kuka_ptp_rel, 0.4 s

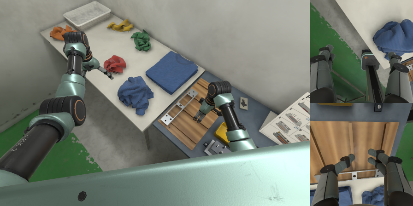R joints 1 18 100 24 -105 -127, 402 -304 102, -9 10 -99, -66 74 13, 31, tips 0 -24 145, 12 24 147, -12 23 147. L joints 51 0 48 0 -99 90, 657 237 218, 0 0 -100, 0 -100 0, 126, tips 0 75 145, 12 -74 147, -12 -74 147. Torso joints 863. Base. Camera 121 -9 807, 50 -7 -87, -14 -99 0

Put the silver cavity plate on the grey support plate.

R: PTP_REL {A1 12.67, A2 -12.49, A3 -17.33, A4 -16.49, A5 6.62, A6 -2.04}
L: PTP_REL {A1 -0.06, A2 0.01, A3 0.12, A4 0.02, A5 -0.05, A6 -0.01}
